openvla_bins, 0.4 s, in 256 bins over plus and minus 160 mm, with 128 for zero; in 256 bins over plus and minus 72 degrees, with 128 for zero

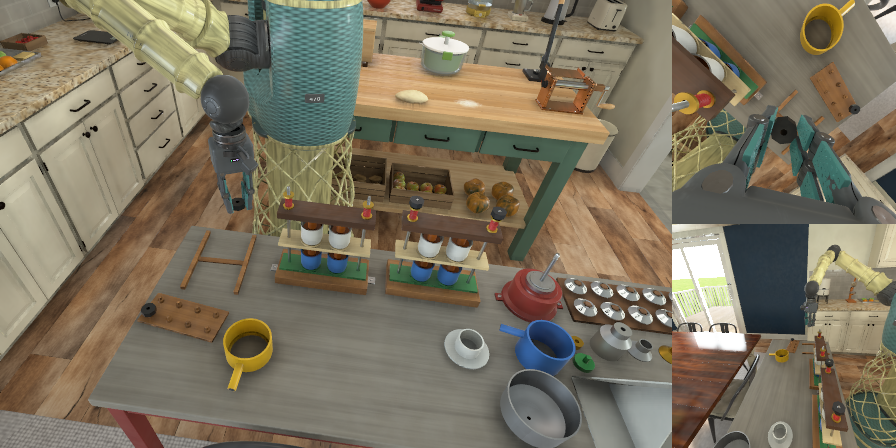R -221 -56 876, -7 75 65, -92 21 -34, 29. Camera 1674, 7 -75 -66

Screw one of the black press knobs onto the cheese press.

179 86 138 131 90 94 51
